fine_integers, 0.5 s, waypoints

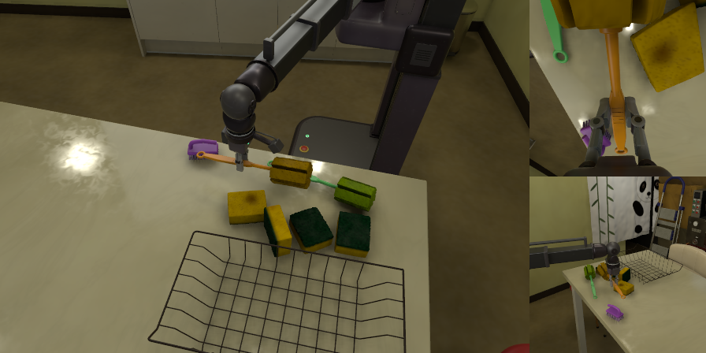R 278 819 88, 0 0 -100, 12 99 0, 16. Camera 69 1413 801, 16 -61 -77, -97 -25 0
27776,81860,8836,1833,31353,17,1584

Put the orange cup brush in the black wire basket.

27747,81879,11812,1833,31359,19,0
